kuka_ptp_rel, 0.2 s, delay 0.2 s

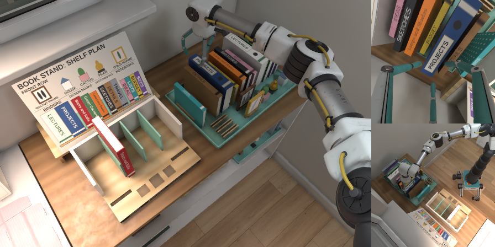R joints 25 77 -17 60 74 -82 -76, 400 -854 202, 11 -9 -99, 64 76 0, 73, tips 0 -43 200, 37 22 199, -37 22 200. Torso joints 460. Base. Camera 318 -43 1007, 8 -51 -85, -99 -16 0

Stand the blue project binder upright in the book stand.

PTP_REL {A1 -0.29, A2 -0.83, A3 -0.31, A4 -0.61, A5 -0.57, A6 0.95, A7 -0.14}
GRIP(73.0)
